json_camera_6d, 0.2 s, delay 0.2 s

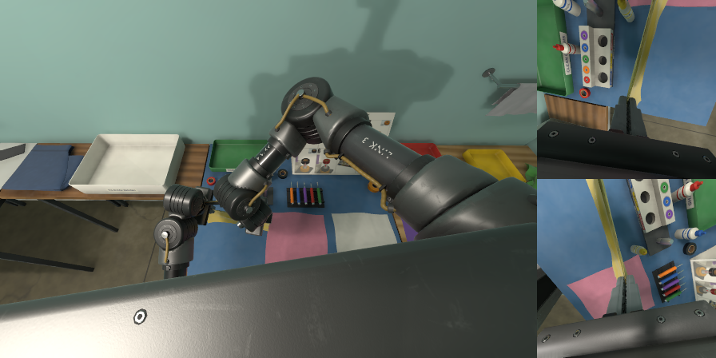R -30 135 687, 5 26 96, 17 -95 25, 3. L -202 108 703, 5 26 96, -17 95 -25, 3. Camera 845, 0 -51 -86
{"right": {"position": [-0.030, 0.135, 0.687], "rotation": [-0.985, -0.148, 0.087, 0.166, -0.954, 0.250], "gripper": 0.003}, "left": {"position": [-0.202, 0.108, 0.703], "rotation": [0.984, 0.151, -0.092, -0.169, 0.954, -0.247], "gripper": 0.003}}

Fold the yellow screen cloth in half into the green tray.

{"right": {"position": [-0.029, 0.135, 0.687], "rotation": [-0.985, -0.148, 0.088, 0.165, -0.954, 0.250], "gripper": 0.004}, "left": {"position": [-0.202, 0.108, 0.703], "rotation": [0.985, 0.150, -0.091, -0.168, 0.954, -0.247], "gripper": 0.005}}
